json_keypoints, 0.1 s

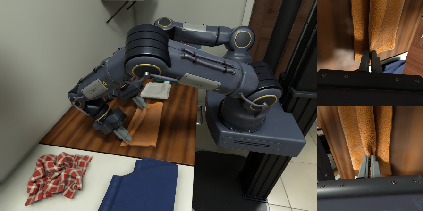R 450 67 829, -57 0 -82, 82 0 -57, 3. L 454 270 828, -57 0 -82, -82 0 57, 4. Base. Camera 229 719 1349, 18 -78 -61, -98 -21 -3
{"right": {"points": [518.7, 67.5, 927.0, 440.3, 67.0, 835.4, 459.3, 67.1, 822.1]}, "left": {"points": [522.9, 270.2, 926.8, 444.2, 269.8, 835.4, 464.0, 269.9, 821.6]}, "base": [0.0, 0.0, 0.000]}

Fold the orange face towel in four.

{"right": {"points": [514.9, 67.5, 924.1, 436.7, 67.1, 832.4, 455.0, 67.2, 819.6]}, "left": {"points": [526.1, 270.1, 924.8, 447.7, 269.7, 833.3, 466.7, 269.8, 819.9]}, "base": [-0.1, 0.0, 0.000]}
